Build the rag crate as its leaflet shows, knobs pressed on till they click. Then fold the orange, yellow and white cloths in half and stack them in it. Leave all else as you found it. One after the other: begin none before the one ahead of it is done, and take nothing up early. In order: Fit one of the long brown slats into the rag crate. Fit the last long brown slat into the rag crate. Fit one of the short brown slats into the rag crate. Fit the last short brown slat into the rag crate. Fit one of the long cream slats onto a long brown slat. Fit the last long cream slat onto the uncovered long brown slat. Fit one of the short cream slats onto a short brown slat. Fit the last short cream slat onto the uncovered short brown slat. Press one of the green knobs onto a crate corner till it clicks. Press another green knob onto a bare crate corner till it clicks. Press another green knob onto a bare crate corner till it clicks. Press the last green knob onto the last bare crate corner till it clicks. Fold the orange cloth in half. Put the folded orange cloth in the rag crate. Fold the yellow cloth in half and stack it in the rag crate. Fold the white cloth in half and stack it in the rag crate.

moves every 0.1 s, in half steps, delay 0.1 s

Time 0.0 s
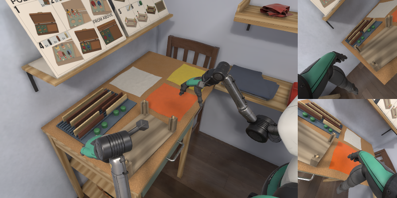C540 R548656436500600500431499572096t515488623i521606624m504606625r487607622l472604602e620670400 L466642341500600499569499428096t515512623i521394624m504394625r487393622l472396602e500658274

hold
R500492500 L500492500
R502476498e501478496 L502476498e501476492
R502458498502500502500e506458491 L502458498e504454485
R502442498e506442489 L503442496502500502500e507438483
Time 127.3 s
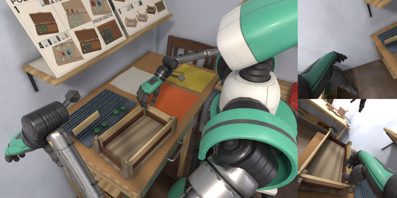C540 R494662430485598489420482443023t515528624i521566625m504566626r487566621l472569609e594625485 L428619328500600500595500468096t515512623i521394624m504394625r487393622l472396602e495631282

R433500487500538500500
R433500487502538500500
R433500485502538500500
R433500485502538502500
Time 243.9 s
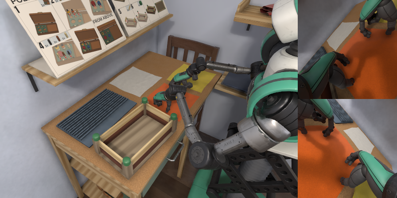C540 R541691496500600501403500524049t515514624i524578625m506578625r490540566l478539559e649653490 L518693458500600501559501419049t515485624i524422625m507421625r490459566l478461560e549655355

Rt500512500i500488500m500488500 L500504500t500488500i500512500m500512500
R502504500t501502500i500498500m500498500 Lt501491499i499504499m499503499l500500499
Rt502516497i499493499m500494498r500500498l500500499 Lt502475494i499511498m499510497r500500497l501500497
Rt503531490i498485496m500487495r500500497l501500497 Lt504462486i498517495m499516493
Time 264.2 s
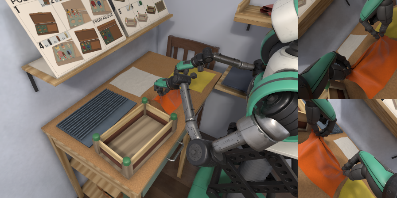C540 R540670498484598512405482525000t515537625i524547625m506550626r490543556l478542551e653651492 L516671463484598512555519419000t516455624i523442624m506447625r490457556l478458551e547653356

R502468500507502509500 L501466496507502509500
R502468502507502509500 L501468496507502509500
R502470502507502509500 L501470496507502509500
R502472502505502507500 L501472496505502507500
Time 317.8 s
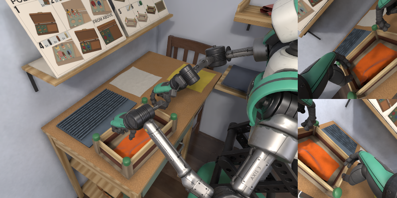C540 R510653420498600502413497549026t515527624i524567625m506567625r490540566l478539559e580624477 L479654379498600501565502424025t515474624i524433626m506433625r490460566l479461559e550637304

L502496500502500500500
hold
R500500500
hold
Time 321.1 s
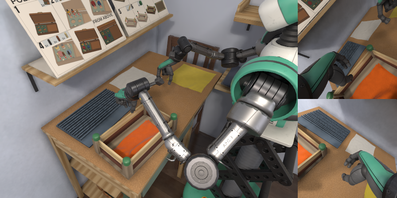C540 R521659476509595471413522545026t515527624i524567625m506567625r490540566l478539559e615644503 L478654415498600502553503416025t515474624i524433626m506433625r490460566l479461559e538637331

R567544648491496509500e600544506
R583546655498498510500e605536503
R596544657506500511500e607528501
R609538655513500510500e606518499
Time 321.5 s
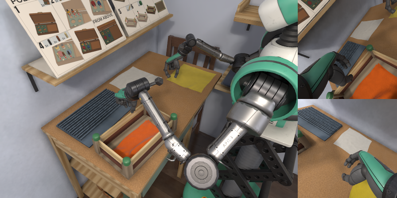C540 R535668507504594466411518542026t515527624i524567625m506567625r490540566l478539559e636651504 L478653415498600502553503416025t515474624i524433626m506433625r490460566l479461559e538637331

R618532648517500507500e600510498
R620520639521498505500e594500497
R616512624524498504500e585494497
R610502609526498500500e575490498
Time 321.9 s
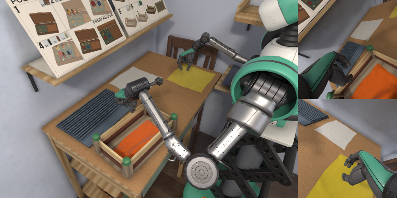C540 R558674537498598478410508543026t515527624i524567625m506567625r490540566l478539559e655652503 L478653415498600502553503416025t515474624i524433626m506433625r490460566l479461559e538637331

R599496593527498498500e565488498
R585492576523498498500e553488498
R567490559519498497500e541488498
R550490540515498496500
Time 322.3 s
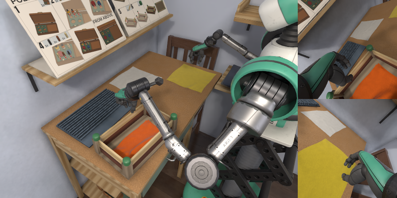C540 R578673556499600495409501542026t515527624i524567625m506567625r490540566l478539559e667650503 L478654415498600502553503416025t515474624i524433626m506433625r490460566l479461559e538637331

R529492523509498497500
R513496510
R503498505502500500500
R500500500
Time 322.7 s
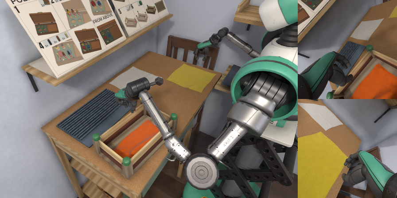C540 R583672560500600500409500541026t515527624i524567625m506567625r490540566l478539559e669649503 L478653415498600502553503416025t515474624i524433626m506433625r490460566l479461559e538637331

hold
hold
hold
Rt500497500i500504500m500503500 L505500505t500503500i500497500m500496500
L510500512500498500500
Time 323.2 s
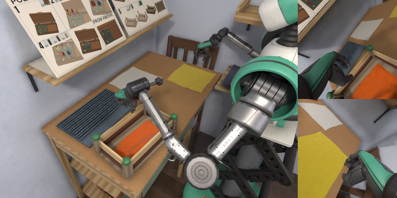C540 R583672560500600501409500542026t515527624i524567625m506567625r490540566l478539559e669649503 L478654415498600502553503416025t515474624i524433626m506433625r490460566l479461559e538637331

Rt500497500m500503500 L517498521500496500500t500503500i500497500
L524498526500494500500
L531500533500494500500
L536500540498494500500
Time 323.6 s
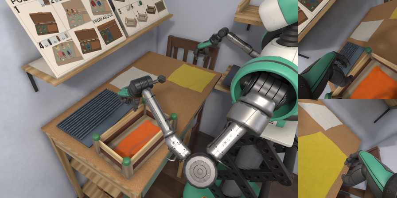C540 R583672560500600501409500542032t515523624i524570625m506570625r490540566l478539559e669649503 L482653419498600502556503417032t515477624i524430626m506430625r490460566l479461559e537638333

L541500549498492498500
L548500556498490498500
L555500563500488498500
L560498568500488500500
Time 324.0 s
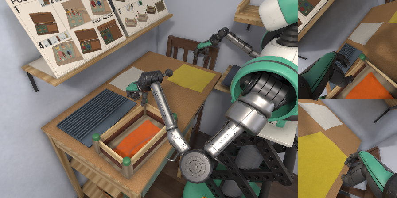C540 R583672560500600501409500542033t515523624i524571625m506571625r490540566l478539559e669649503 L491654429499600501561502421032t515477624i524430626m506429625r490460566l479461559e535641340

L565500573500488500500
L569500578498486498500
L568500580498486498500
L568500580498486498500
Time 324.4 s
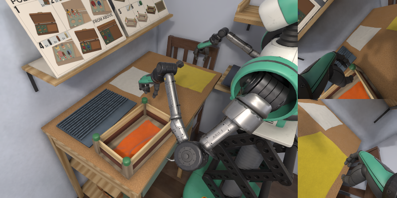C540 R583672560500600501409500542033t515523624i524571625m506571625r490540566l478539559e669649503 L504654444500600500568500427032t515477624i524430626m506429625r490460566l479461559e534646355

L566504579500486498500
L566508579500488498500
L564514581498492500500
L562516583
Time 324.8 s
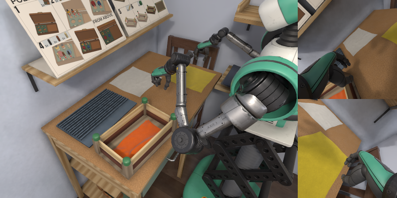C540 R583672560500600501409500542033t515523624i524571625m506571625r490540566l478539559e669649503 L518655461501600500575499434032t515477624i524430626m506429625r490460566l479461559e535649373

L558520582
L558524582
L557528584502500500500e504486561
L555528584e489468559
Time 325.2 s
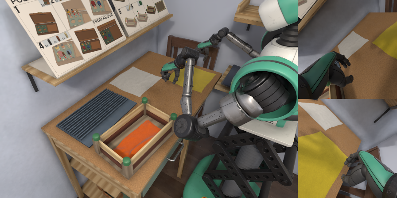C540 R583672560500600501409500542033t515523624i524571625m506571625r490540566l478539559e669649503 L528658476500600498575499434032t515477624i524430626m506429625r490460566l479461559e539650385

R500502500 L554528582e498470562
R500506500 L554528582e522484566
R500514500 L555530584e538492569
R500516500500502500500 L555528584e532482568
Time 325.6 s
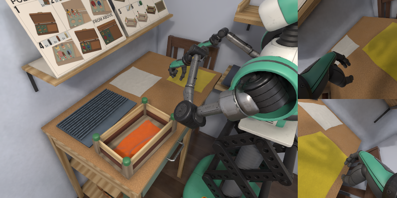C540 R583673560500600501409500542033t515523624i524571625m506571625r490540566l478539559e669649502 L541665495500600499575499434032t515477624i524430626m506429625r490460566l479461559e542644402

R498520500 L554528580e520466566
R498524500500504500500 L547530570e511458558
R498530500500504500500 L536536554e509464544
R498532500500504500500 L524544538e507476530
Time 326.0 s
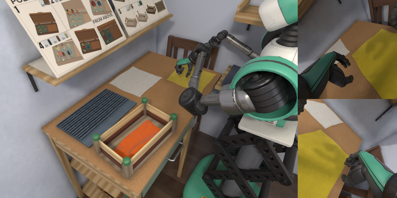C540 R583677560500600500410500543033t515523624i524571625m506571625r490540566l478539559e669651501 L551672510500600499575499434032t515477624i524430626m506429625r490460566l479461559e545637414

R496530499 L513550520e500486514
R498528498500502500500 L505552509e493490505
R498522498500502500500 L500546502e490490500
R498518500500502500500 L500538500e492488501
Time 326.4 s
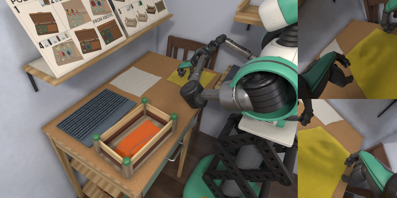C540 R582684560500600500411500545033t515523624i524571625m506571625r490540566l478539559e669652499 L554682514500600499575499434032t515477624i524430626m506429625r490460566l479461559e545634417

R498512500500502500500 L500530498e494490501
R500508500 L500522498e494492501
hold
L500502500
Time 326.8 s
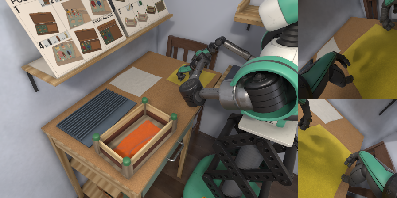C540 R582686560500600500411500546033t515523624i524571625m506571625r490540566l478539559e669653499 L554687514500600499575500434032t515477624i524430626m506429625r490460566l479461559e544633417

R500500500
L500500500
hold
R500502500 L500502500
R500504500 L500504500e495492503
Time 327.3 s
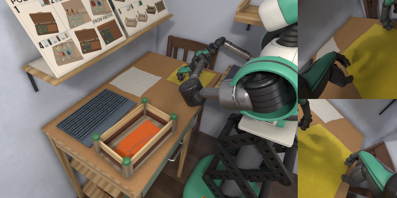C540 R582686560500600500411500546033t515523624i524571625m506571625r490540566l478539559e668653498 L554688514500600499575499434032t515477624i524430626m506429625r490460566l479461559e544633417

R500508500 L498508502500500498500e495488505
R500512498 L496510501e495488505
R500516498 L496514501
R500518498 L496516501498500500500
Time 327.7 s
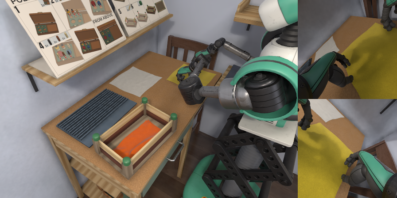C540 R582689560500600500411500546033t515523624i524571625m506571625r490540566l478539559e668653498 L553690515501600499575499434032t515477624i524430626m506429625r490460566l479461559e543631418

R500516500 L498514502
R500514500 L498512502
R500510500 L498510502
R500508500 L498508502
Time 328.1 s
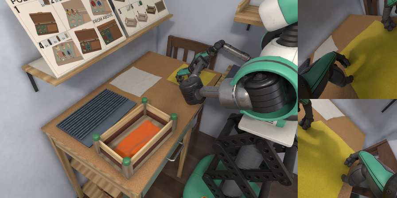C540 R582691560500600500411500546033t515523624i524570625m506570625r490540566l478539559e668653497 L553693515501600499575498434032t515477624i524430626m506430625r490460566l479461559e544631418

hold
hold
Rt501503500i500498500m500498500 L498506500t500497500i500503500m500502500
Rt501505500i500496500m500495500 Lt500495500i500505500m500504500
Ri500495500 Lt500495500i500505500m500504500
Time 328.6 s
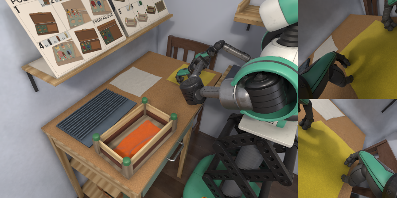C540 R582691560500600500411500546032t515523624i524570625m506570625r490540566l478539559e668653497 L552693515501600499575499434030t515476624i524431626m506431625r490460566l479461559e544631418

Rt500506500i500495500m500495500 L500508500t500495500i500506500m500504500
Rt500501500i500495500m500495500 Lt500496500i500502499m500505500
Ri500495500m500495500 Lt500496500
Ri500495500m500495500 L502508498t500496500m500505500
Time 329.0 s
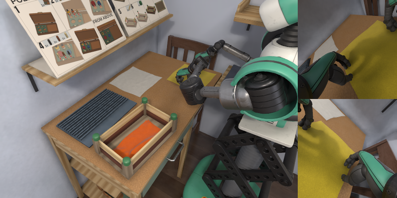C540 R582691560500600500411500546026t514523625i524564626m506563625r490540566l478539559e668653497 L552693515501600499575499434021t515470624i524432626m506436625r490460566l479461559e544631418

Ri500494500m500495500 Lt500496500i499500500m500505500
Ri500493500m500495500 Lt500496500
Ri500498499m500495500 Lt500495500m500505500
Rm500495500 Lt501494500m500505500
